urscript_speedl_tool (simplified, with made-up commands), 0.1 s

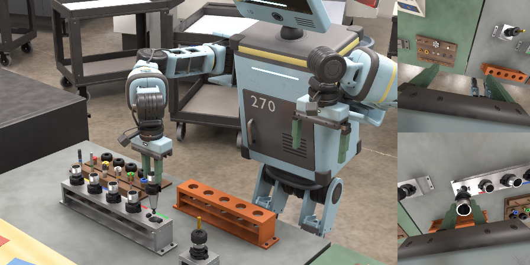R -123 798 1525, 1 100 1, -76 0 65, 32. L 283 620 1319, 0 100 0, -76 0 65, 110. Base. Camera 1021, 0 40 92, 100 0 0

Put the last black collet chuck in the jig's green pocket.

right: speedl(in_tool([-0.004, 0.007, 0.102, 0.00, 0.00, 0.00]), a=5)
right: rq_move(255)
left: speedl(in_tool([0.000, 0.000, 0.000, 0.00, 0.00, 0.00]), a=5)
left: rq_move(0)
set_base([0.000, 0.000, 0.00])
